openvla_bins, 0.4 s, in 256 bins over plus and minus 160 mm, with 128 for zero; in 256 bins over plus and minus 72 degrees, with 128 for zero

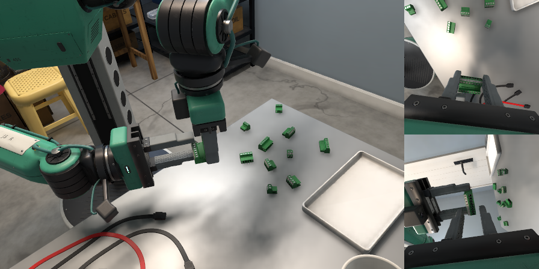R -24 21 538, 98 -20 6, 12 75 65, 29. L 13 20 522, 12 75 65, 14 63 -76, 40. Camera 473, -12 -76 -64

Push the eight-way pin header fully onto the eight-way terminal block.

128 128 128 128 128 127 1 128 128 128 128 128 128 71
